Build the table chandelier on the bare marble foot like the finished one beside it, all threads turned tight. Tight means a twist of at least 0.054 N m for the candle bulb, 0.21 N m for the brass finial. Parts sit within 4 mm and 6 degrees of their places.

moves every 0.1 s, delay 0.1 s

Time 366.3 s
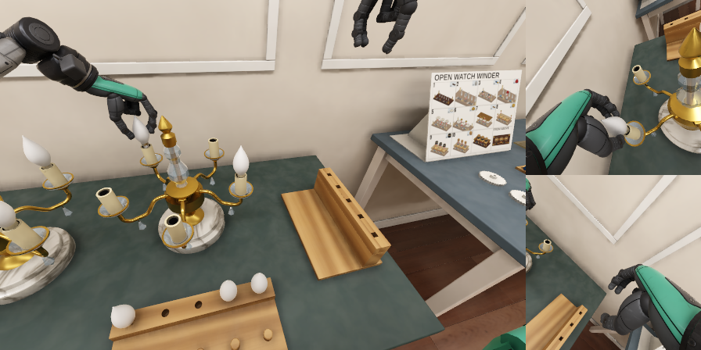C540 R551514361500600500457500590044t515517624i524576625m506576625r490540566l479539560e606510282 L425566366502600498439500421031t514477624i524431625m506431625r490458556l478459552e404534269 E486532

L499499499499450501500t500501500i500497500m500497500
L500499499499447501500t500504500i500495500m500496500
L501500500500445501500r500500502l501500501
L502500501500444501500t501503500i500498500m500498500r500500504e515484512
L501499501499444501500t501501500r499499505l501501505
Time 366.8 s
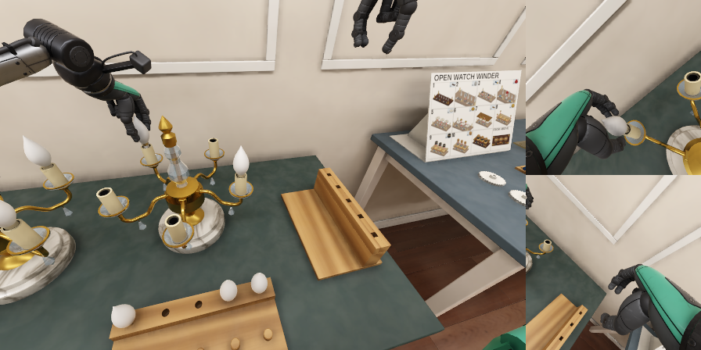C540 R551514361500600500457500590044t515517624i524576625m506576625r490540566l479539560e606510283 L425566366502600498512498401039t514480624i523426625m506427625r491459557l478459552e398530264 E486532

L500498500499443501500m500499500r499501505
L500499499498443502500r500501505
L501499500498444502500l500500502
L502500499499457501500r500500502l500500502
L502500498499478501500
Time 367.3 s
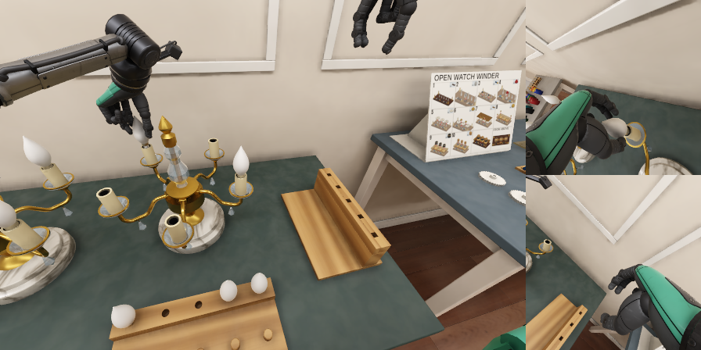C540 R551514361500600500457500590044t515517624i524576625m506576625r490540566l479539560e606510282 L425566367502600499593498463040t515481624i523425625m506426625r490460565l479460558e417526276 E486532

Lr500500501
Ll500501501
Li500501500
L500500500500501499500t500495500i500505500m500505500
L500501500500502499500i500505500
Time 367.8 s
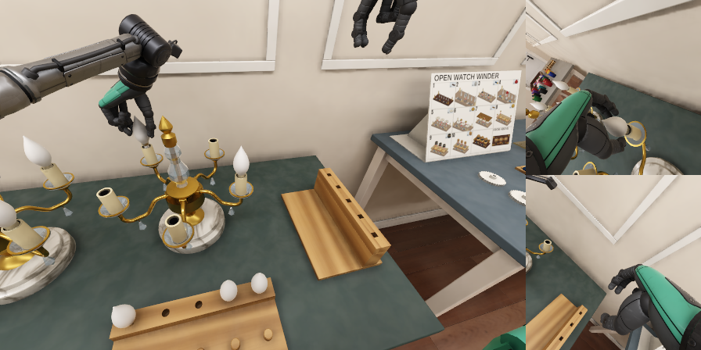C540 R551514361500600500457500590044t515517624i524576625m506576625r490540566l479539560e606510283 L425566366502600499596498473040t515481624i523426625m506426625r490460566l478461560e424526279 E486532

L499501499500503499500i500505500m500505500
L500500499500504500500t500501500i500501500m500500501
L500499499500516500500t500496499i500502499m500501499r500500499l501499499e480497491
L499500500500536499500t501490498i500505499m500504498r500500497l501499498
L499500500501550498500t501486497i499507498m500506498l501500497
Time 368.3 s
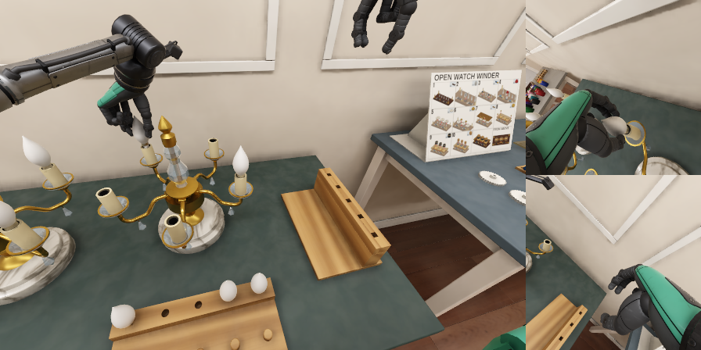C540 R551514361500600500457500590044t515517624i524576625m506576625r490540566l479539560e606510282 L425566366502600498590497457030t515476624i524431625m506431625r490460565l479461559e419525277 E486532

L499500499501555498500r500500497l500500497e454505472
L499500499502556498500t501487497i499507499m500505499r500500497
L500500500502556498500r500500497l500500498
L500500500502555498500r500500497l501499498
L500500500501554498500r500500497l501499498
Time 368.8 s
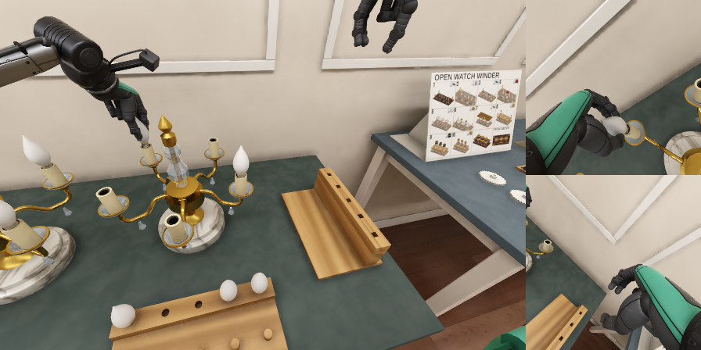C540 R551514361500600500457500590044t515517624i524576625m506576625r490540566l479539560e606510283 L425566366502600498516497401028t515475624i524432625m506432625r490460560l479461555e399529265 E486532

L499500500501553498500
L500500501502553498500i499507498r499499498l500500498
L500500500502544498500e521502517
L500500500502525499500
Lr500499499l500499499
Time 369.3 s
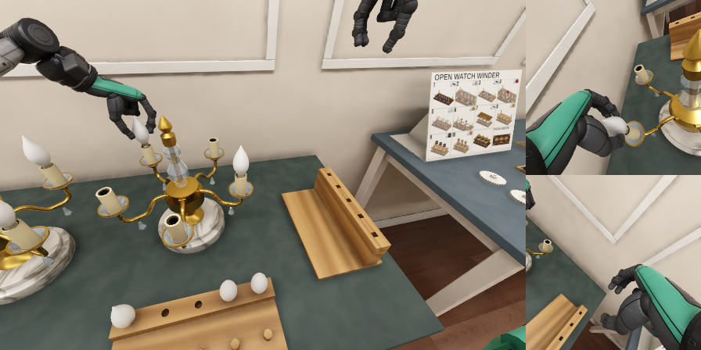C540 R551514361500600500457500590044t515517624i524576625m506576625r490540566l479539560e606510282 L425566366503600498437500423028t515475624i524432625m506432625r490459557l479460552e403534268 E486532

hold
hold
L500499500499498500500t500493499i500504499m500503499
L500499500499494501500t500499500i500501500m500501500
L500499500499477502500t500501500i500499500m500499500
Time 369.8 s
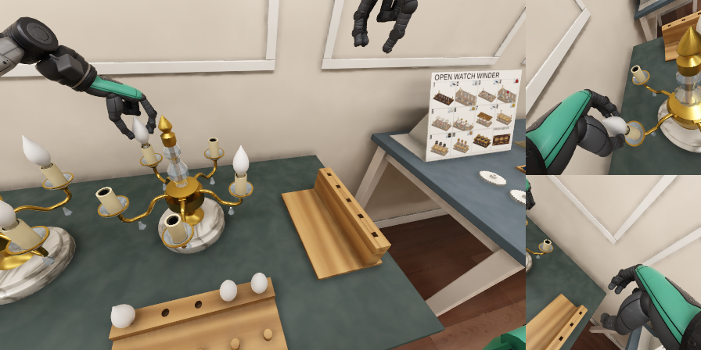C540 R551514361500600500457500590044t515517624i524576625m506576625r490540566l479539560e606510282 L425566366503600498436500423029t515475624i524432625m507432625r490458557l478459551e404534269 E486532

L500499500499459502500t500501500i500498500m500498500
L500499499500449501500t500501500i500497500m500497500
L501499499500446501500t500502500i500497500m500497500e493485492
L501500500499445501500t500503500i500497500m500497500
L501499501499444501500t500503500i500497500m500497500r500500503l500501501
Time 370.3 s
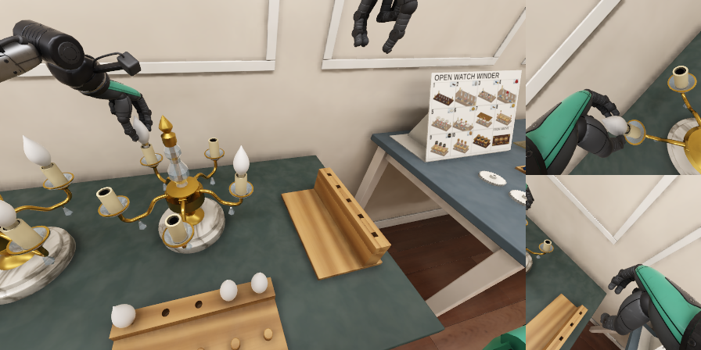C540 R551514361500600500457500590044t515517624i524576625m506576625r490540566l479539560e606510283 L425566366502600498497498400034t515477624i524428625m507429625r490458557l478459551e397531264 E486532

L501500501499443501500r500501504l500502505
L501499500499443502500r500501507l500501504e538488525
L501499500498443502500t500501500
L501498499498445502500r500500504l500500502
L502500498499461501500
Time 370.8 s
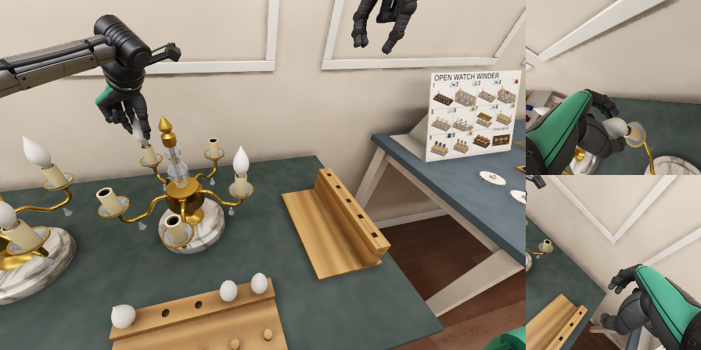C540 R551514361500600500457500590044t515517624i524576625m506576625r490540566l479539560e606510283 L425566366502600499582497442040t515480624i524425625m507426625r490460563l478460556e412525274 E486532

Lr500500502
L500500498499496500500l501500502
hold
L500500499
Lt500498500i500502500m500501500l500501501
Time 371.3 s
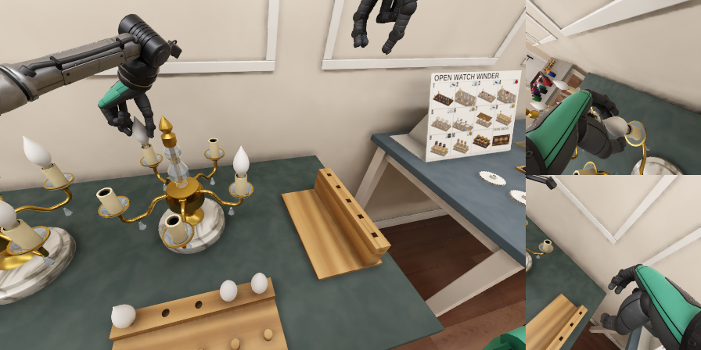C540 R551514361500600500457500590044t515517624i524576625m506576625r490540566l479539560e606510283 L425566366502600498596498474040t515481624i524425625m507426625r490460566l479460559e424525279 E486532

L501501501500501500500t500495500i500505500m500505500
L501501501500502500500i500505500
L500500500500503499500t500496500i500505500m500505500
L499500499500505499500t500499500i500501500m500501500
L500500500501520499500t500494499i499503499m500502499r500500498l500499499
